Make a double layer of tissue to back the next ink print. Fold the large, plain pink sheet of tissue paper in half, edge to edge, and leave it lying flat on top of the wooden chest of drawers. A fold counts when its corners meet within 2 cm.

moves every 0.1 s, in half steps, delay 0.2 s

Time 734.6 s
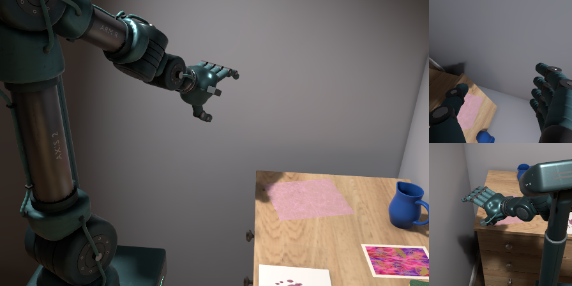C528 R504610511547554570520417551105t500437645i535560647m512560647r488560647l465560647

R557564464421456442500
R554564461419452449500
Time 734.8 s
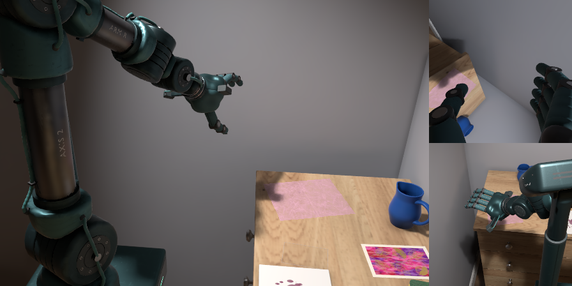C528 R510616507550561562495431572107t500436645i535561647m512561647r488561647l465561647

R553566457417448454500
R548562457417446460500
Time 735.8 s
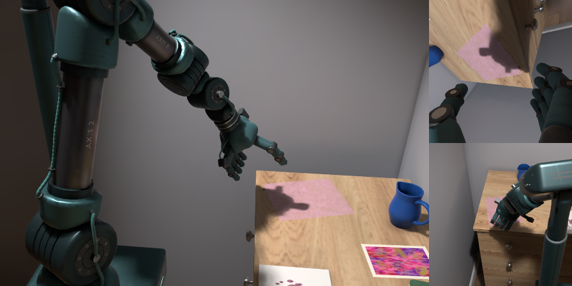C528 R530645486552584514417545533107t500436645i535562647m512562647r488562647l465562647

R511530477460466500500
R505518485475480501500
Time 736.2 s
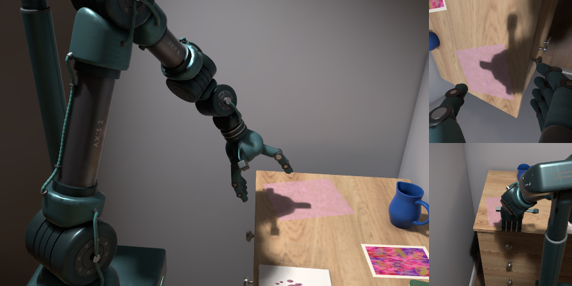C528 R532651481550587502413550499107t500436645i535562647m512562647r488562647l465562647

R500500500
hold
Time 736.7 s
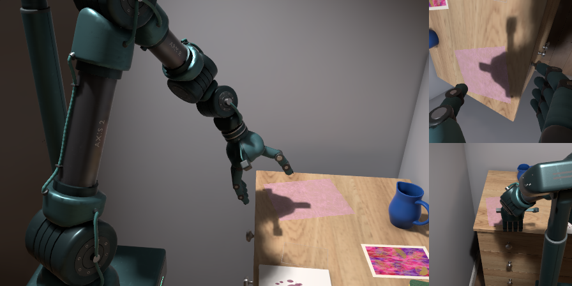C528 R533651480550587502413550498107t500436645i535562647m512562647r488562647l465562647

R501540504
R505560507
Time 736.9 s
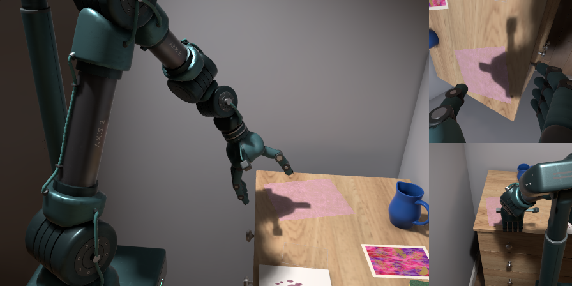C528 R533652481550587502413550498107t500436645i535562647m512562647r488562647l465562647

R505570507
R505576509
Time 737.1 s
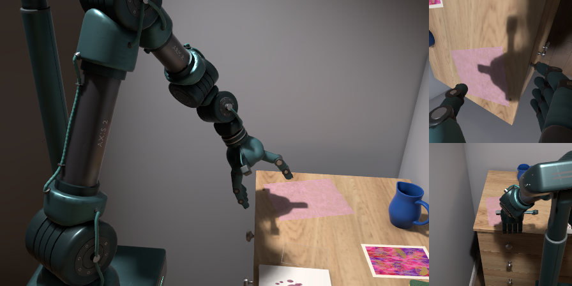C528 R533658481550587501413550498107t500436645i535562647m512562647r488562647l465562647

R503572509
R503560508500498500500
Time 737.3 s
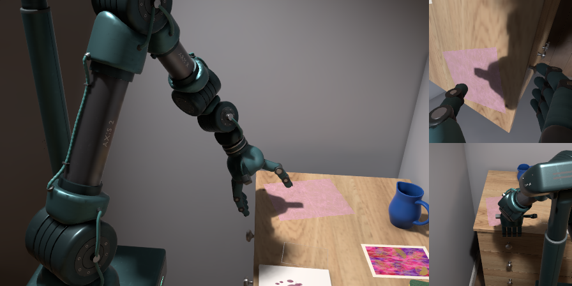C528 R534665482550587501413550498107t500436645i535562647m512562647r488562647l465562647

R501542504
R501522502
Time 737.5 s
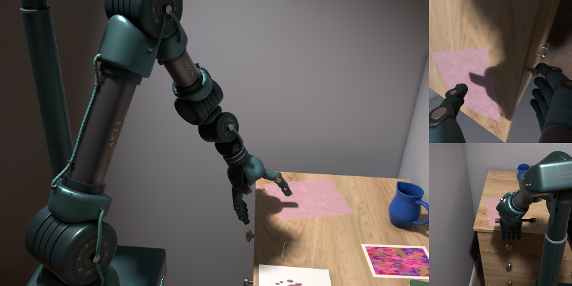C528 R534672483550587501413550497107t500436645i535562647m512562647r488562647l465562647

hold
hold
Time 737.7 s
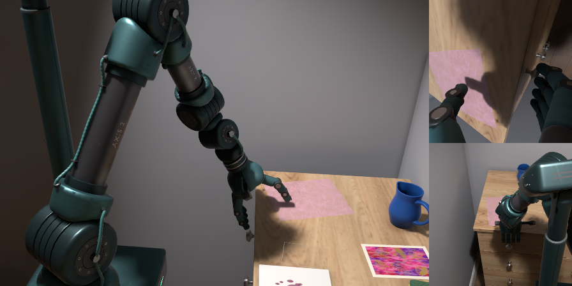C528 R534674483550587502413550497107t500436645i535562647m512562647r488562647l465562647

R500500500
hold
R500502500
R500506500
R500508500
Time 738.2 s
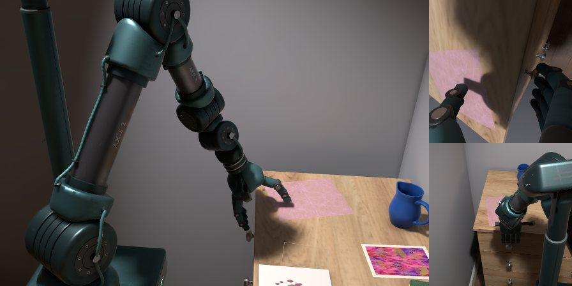C528 R534674483550587502413550497107t500436645i535562647m512562647r488562647l465562647

R500510500
R500510500
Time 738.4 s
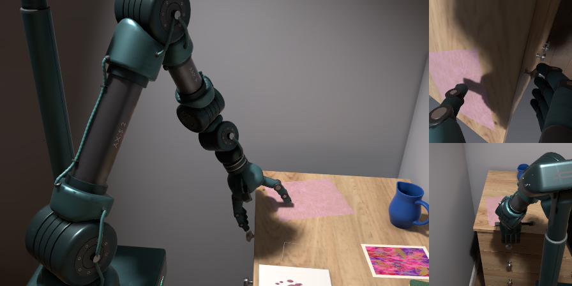C528 R534675483550587502413550497107t500436645i535562647m512562647r488562647l465562647

R500512500
R500510500
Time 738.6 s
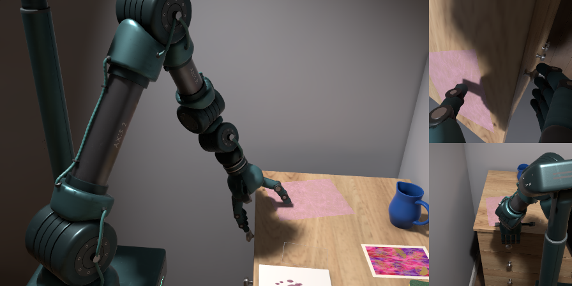C528 R534676483550587502413550497107t500436645i535562647m512562647r488562647l465562647

R500510500
R500500500
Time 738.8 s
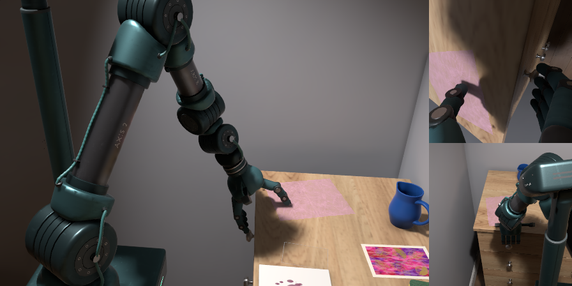C528 R534677483550587502413550497107t500436645i535562647m512562647r488562647l465562647

hold
hold
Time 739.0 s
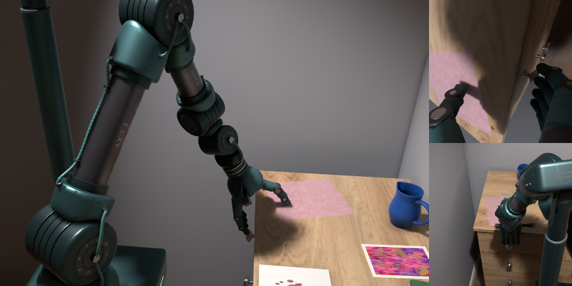C528 R534678483550586502414550497109t500434644i535562647m512562647r488562647l465562647

hold
hold
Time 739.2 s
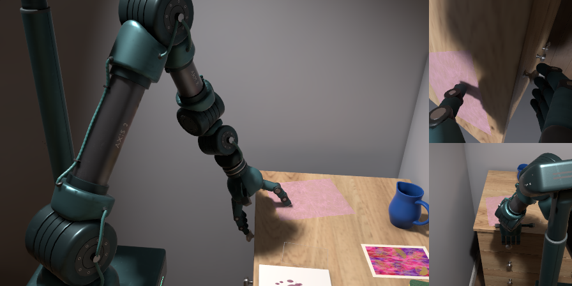C528 R534677483550587502413550497108t500435644i535562647m512562647r488562647l465562647

hold
R500502500t500502500
R498504501500502500500
R489504504500506500500
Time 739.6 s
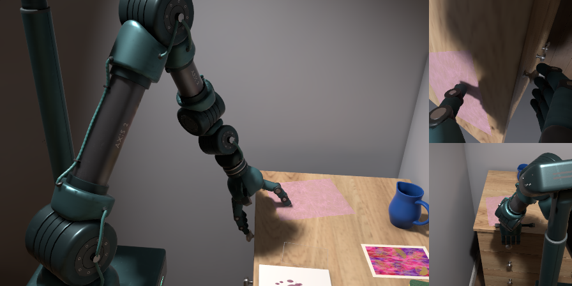C528 R534677483550587502413550497108t500435644i535562647m512562647r488562647l465562647

R473502508500510500500
R456502514500516500500t500503501
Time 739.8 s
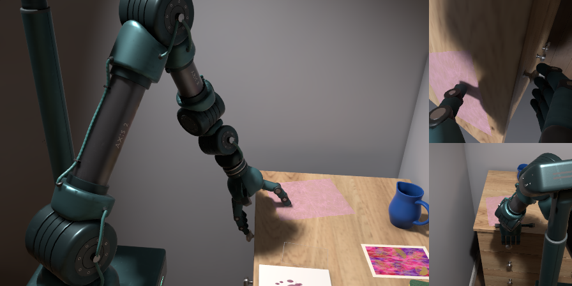C528 R533678483550587501414550499109t500435644i535562647m512562647r488562647l465562647

R445500518500522500500
R439502520500526500500t500503501
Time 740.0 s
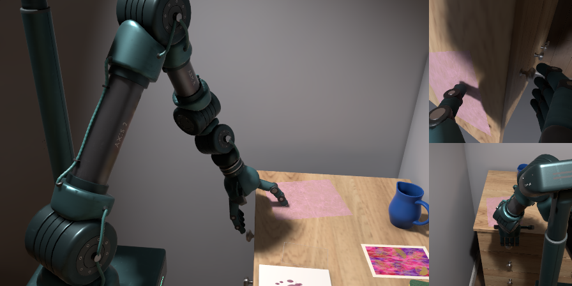C528 R530678484550586499414550502108t500435644i535562647m512562647r488562647l465562647

R439502520498526501500t500504501
R450502516499522503500
